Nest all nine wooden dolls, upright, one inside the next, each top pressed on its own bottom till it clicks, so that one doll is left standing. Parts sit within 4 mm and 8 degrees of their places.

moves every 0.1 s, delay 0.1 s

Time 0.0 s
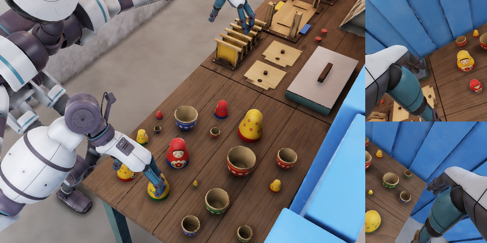C550 R472714380501600500587499451119t521486652i530630654m506630655e365720342 L548699533500600500413500550119t521513652i530370654m506370654e496715632

hold
Ri499500500m500498500
Ri497500500m500476498
Ri494500500m501446482
Ri493500499m502434454
Rm502454449
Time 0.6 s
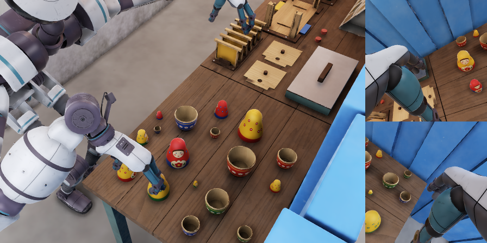C550 R472714380501600500587499451108t521486652i527630653m506601650e365720342 L548699533500600500413500550119t521513652i530370654m506370654e496715632

Rm502481465
hold
Rm500498492
Rm500500494
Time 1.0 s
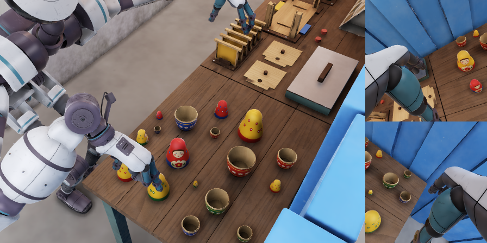C550 R472714380501600500587499451083t521486652i522626654m508555599e365720342 L548699533500600500413500550119t521513652i530370654m506370654e496715632

hold
R501501502501500500500
R502502505503499500500
R503503508504499499500e499500500
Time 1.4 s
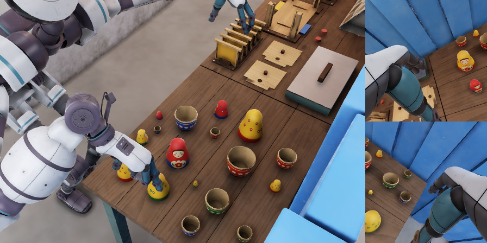C550 R472714380501600500587499451084t521486652i522626654m508555593e365721342 L548698533500600500413500550119t521513652i530370654m506370654e496715632

R504503511506499499500e499498500
R505504514508499499500e500499500
R507505518510498499500e501500500
R507506521512498499500e500500500
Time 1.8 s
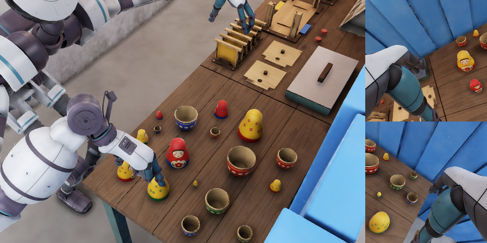C550 R474715385502600508588503452084t521486652i522626654m508555593e365721342 L548698533500600500413500550119t521513652i530370654m506370654e496714632

R507505524514498499500e499500500
R507506527516498500500e500501500
R507505531519499500500e499501500
R507503534521499500500e500501501
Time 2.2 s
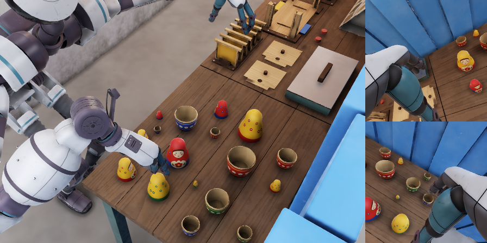C550 R477718396502596527589511456084t521486652i522625654m508555593e365721342 L548698533500600500413500550119t521513652i530370654m506370654e496715632

R506500536523500501500e499501500
R506498537525501502500e500501500
R505495538527502503500e501501501
R505491538529502505500e499501500
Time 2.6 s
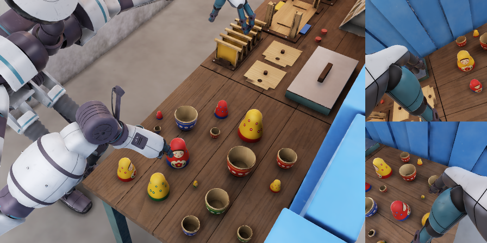C550 R479718412500583555589526462084t521486652i522625654m508555593e366721342 L548699533500600500413500550119t521513652i530370654m506370654e496715632

R505487538532503506500e499500500
R505483536534505508500e498500500
R506478533535506510500e499502500
R508474528536507512500e500502501
